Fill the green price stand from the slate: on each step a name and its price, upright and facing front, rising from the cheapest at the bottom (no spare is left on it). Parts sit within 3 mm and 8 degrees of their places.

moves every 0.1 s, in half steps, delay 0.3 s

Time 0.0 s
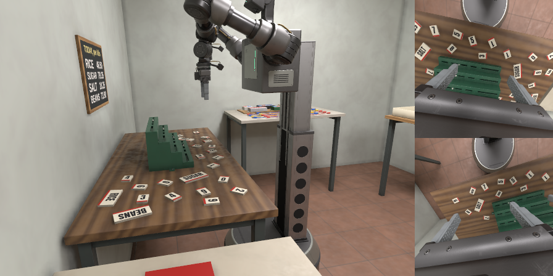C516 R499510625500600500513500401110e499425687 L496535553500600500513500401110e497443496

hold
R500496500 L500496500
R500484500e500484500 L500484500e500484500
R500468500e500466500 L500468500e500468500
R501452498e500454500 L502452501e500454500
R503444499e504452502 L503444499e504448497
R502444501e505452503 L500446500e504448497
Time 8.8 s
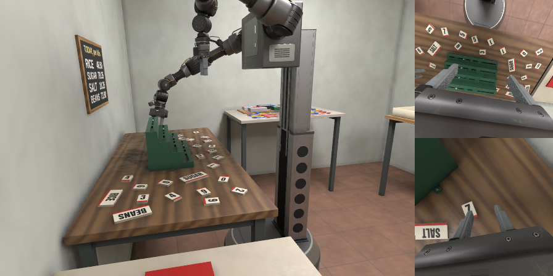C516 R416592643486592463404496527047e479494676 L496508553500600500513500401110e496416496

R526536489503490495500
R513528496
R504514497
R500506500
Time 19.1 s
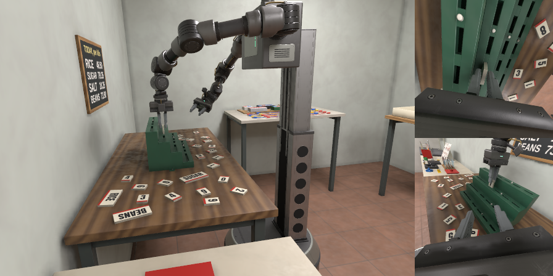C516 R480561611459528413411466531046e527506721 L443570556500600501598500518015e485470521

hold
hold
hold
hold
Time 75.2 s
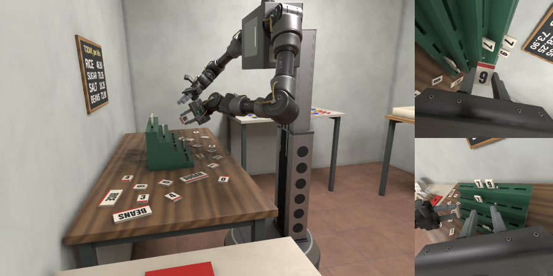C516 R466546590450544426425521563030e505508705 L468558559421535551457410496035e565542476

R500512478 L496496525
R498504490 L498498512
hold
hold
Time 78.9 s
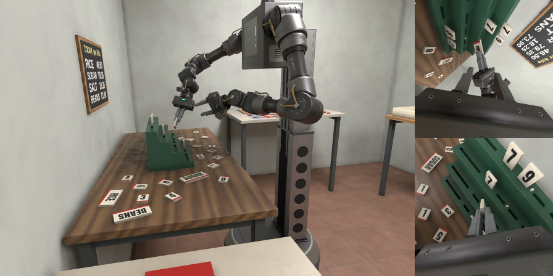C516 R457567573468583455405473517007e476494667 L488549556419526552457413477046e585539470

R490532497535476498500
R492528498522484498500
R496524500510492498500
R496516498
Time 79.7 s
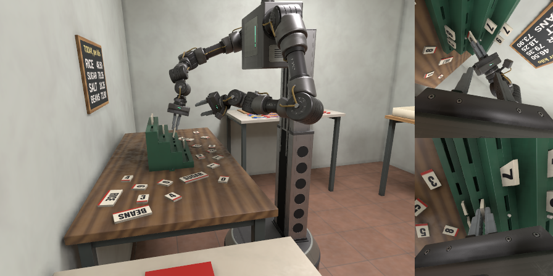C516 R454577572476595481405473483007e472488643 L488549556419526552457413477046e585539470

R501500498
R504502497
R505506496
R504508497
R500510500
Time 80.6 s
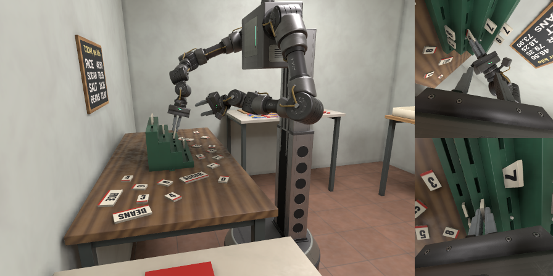C516 R454579572476595481405473483007e472490642 L488549556419526552457413477046e585539470

R496504503504500488500
R496504500508500484500
R495504497511502483500
R495506497510502485500
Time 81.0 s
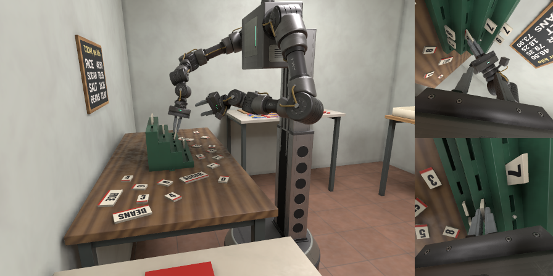C516 R455580573478596482405475483007e472490642 L488549556419526552457413477046e585539470

R495504497512502486500
R495504497513500489500
R496504495513500489500
R497504496513500489500
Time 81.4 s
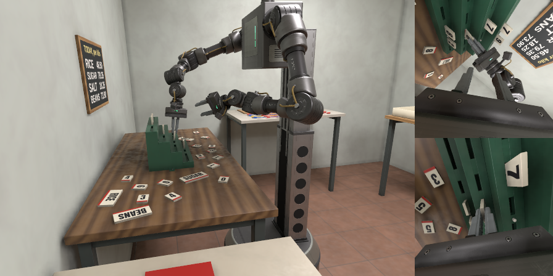C516 R454582572490599489402488482007e473488634 L488549556419526552457413477046e585539470

R497504496512502490500
R497502496507500495510
R499502497503500499508
R500500500500500500500
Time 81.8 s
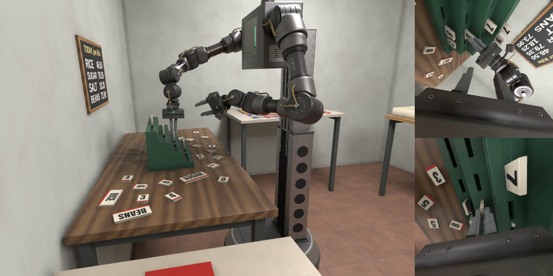C516 R453582572498600498402498482007e475487623 L488549556419526552457413477046e585539470

hold
hold
R500500500
hold
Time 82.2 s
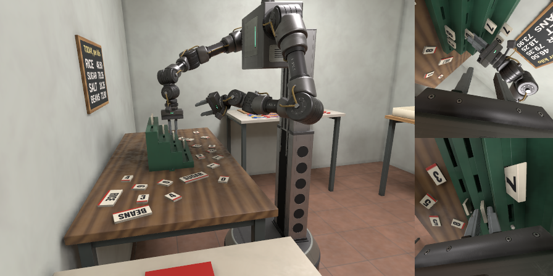C516 R453583571500600500402500482015e475487621 L488549556419526552457413477046e585539470

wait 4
R500490500
R502476501
R503456499
R503438499497502501500
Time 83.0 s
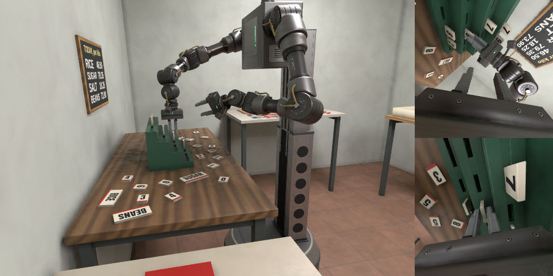C516 R453583571500600500402500482015e475487621 L488549556419526552457413477046e585539470

R501424498491506504500
R498418499481512506532e473448569
R497418496467520507500e474456597
R498420495455526508500
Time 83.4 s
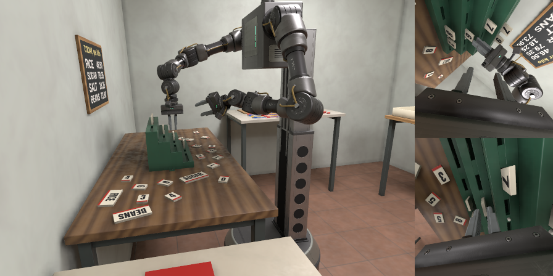C516 R453573571499600499401499483015e472481626 L488549556419526552457413477046e585539470

R496414491443532509500
R494410490433536508500
R494410490426536504500
R496412491425534501500
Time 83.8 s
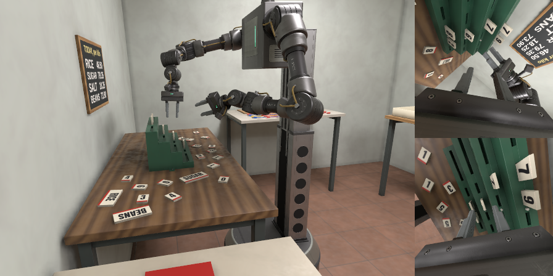C516 R452556570491596475400490499047e468475649 L488549556419526552457413477046e585539470

R495418493431530498500
R495430493439524495500
R494444495451516495500
R496456495462510496500
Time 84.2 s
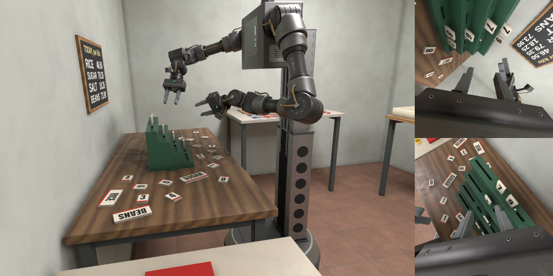C516 R451537568477573436404495528047e475485677 L488549556419526552457413477046e585539470

R496468498474506498500
R498478499487504500500
hold
R500496500
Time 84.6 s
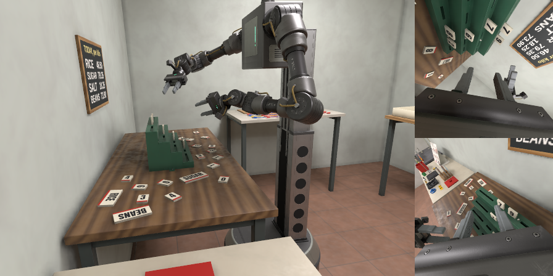C516 R451526567471550419408509538047e482493686 L488549556419526552457413477046e585539470

R500500500498500499500
hold
hold
B500500502
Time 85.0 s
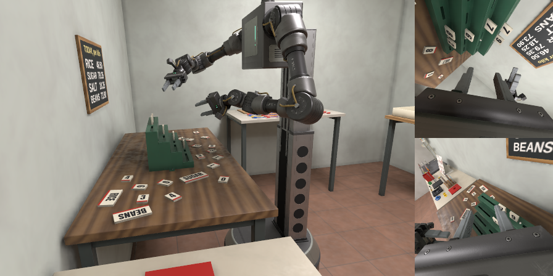C516 R450524567470548417408510539047e483493687 L488549556419526552457413477046e585539470

B500500507
B500500514
B500500523
L501500498 B500500531
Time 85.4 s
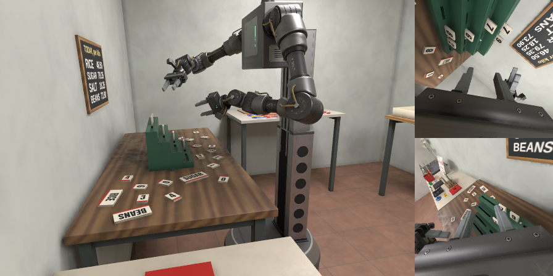C516 R451524567471547417408510538047e482493686 L488549556419526552457413477046e585539470

R500500496 B500500538
B500500544
L501500498 B500500550
L501500498 B500500558
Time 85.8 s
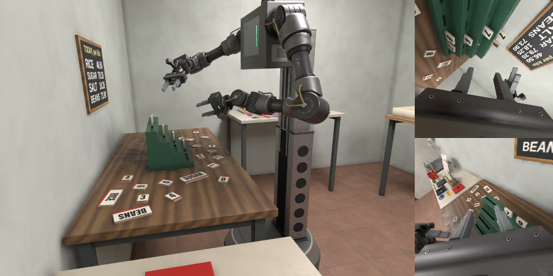C516 R452524557477547415406510532047e474493677 L490549548415526546459413474046e595539470

B500500563
B500500569
B500500572
R503500499 B500500576
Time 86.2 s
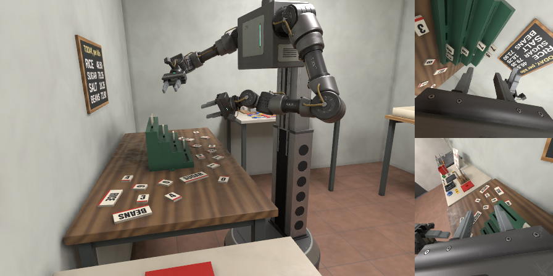C516 R458524536490547412402510517047e460493657 L497549534409526532463413468046e614539473

B500500579
B500500583
L503500499 B500500585
R501500498 B500500585
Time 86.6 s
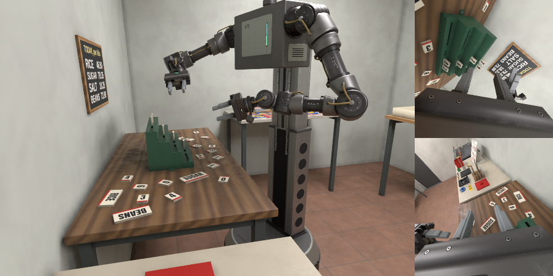C516 R472524510509547412401510495047e448493627 L510549515404526512471413461046e638539481

B500500587
B500500586
B500500586
B500500583
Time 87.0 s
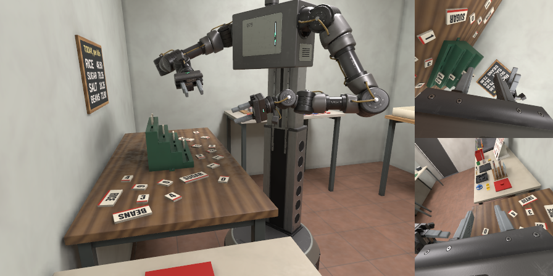C516 R494524483531547417405510471047e442493591 L530549498404526488482413455046e663539497

B500500581
B500500579
B500500575
B500500571
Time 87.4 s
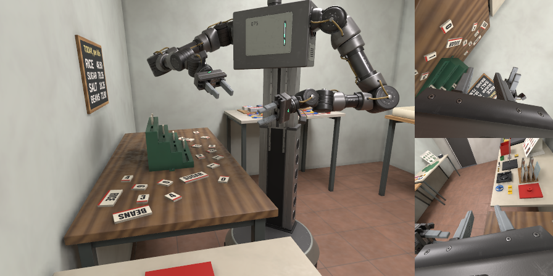C516 R522524463550547427415510448047e445493555 L554549487410526464493413452046e682539518

B500500566
R499498502 B500500560
L497500501 B500500554
B500500548
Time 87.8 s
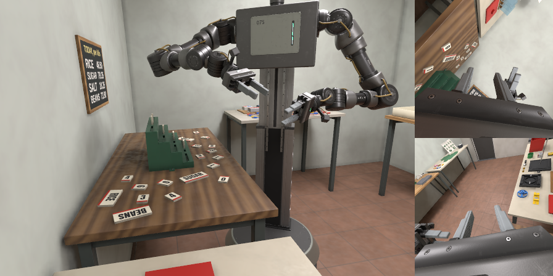C516 R550524452565547440428510431047e454493526 L576549482420526446504413451046e694539539

R497500501 B500500541
B500500535
B500500526
L498498499 B500500519
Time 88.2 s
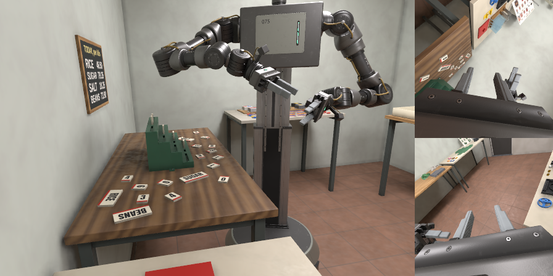C516 R571524448573547451440510421047e464493507 L592549481429526434512413453046e699539556

R497500501 B500500511
R496500500 B501500504
L497500501 B508500500
B520500499
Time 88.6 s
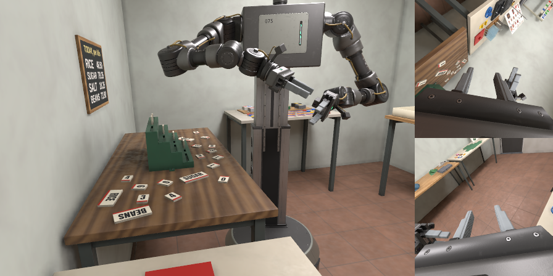C516 R581524447576547456446510417047e469493500 L599549482434526429515413454046e701539562

B534500500
B545500500
B555500500
B560500500
